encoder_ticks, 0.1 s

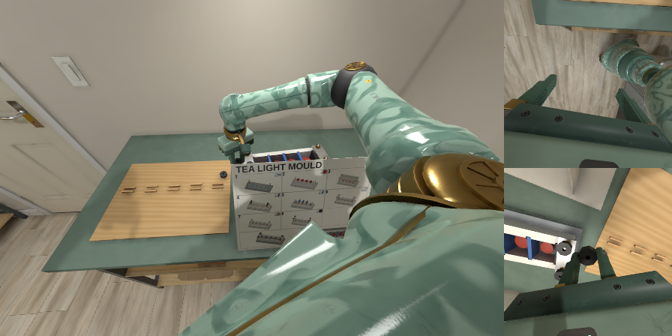R joints 93 48 -106 97 113 -87 -105, 475 -265 1015, 1 1 -100, 1 100 1, 31. L joints 105 68 -84 127 148 -125 60, 344 290 1196, 0 0 -100, -70 -71 0, 110. Torso joints 431. Base. Head -37 49. Camera 100 -47 1466, 53 -40 -75, -60 -80 0
3110,2598,841,3155,3335,1056,855,31,3246,2827,1090,3492,3732,623,2727,110,431,0,0,2048,1625,2601

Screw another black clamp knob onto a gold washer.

3108,2691,840,3152,3336,1052,784,0,3246,2826,1089,3492,3732,623,2728,110,432,0,0,2048,1626,2601
